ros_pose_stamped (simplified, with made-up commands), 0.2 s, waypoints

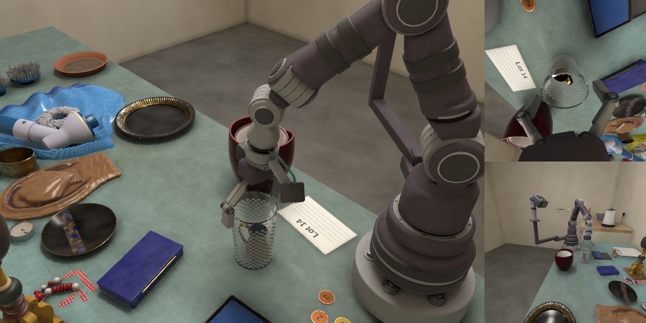R 239 -51 107, 10 -10 -99, 74 68 0, 87. Camera 231 424 550, 4 -80 -60, -100 -4 -1
pose: {position: {x: 0.2389, y: -0.0509, z: 0.1068}, orientation: {x: 0.402, y: 0.913, z: -0.027, w: 0.064}}
gripper: {position: 0.0869}

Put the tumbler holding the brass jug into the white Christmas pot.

pose: {position: {x: 0.2389, y: -0.0510, z: 0.1059}, orientation: {x: 0.401, y: 0.913, z: -0.026, w: 0.065}}
gripper: {position: 0.0639}
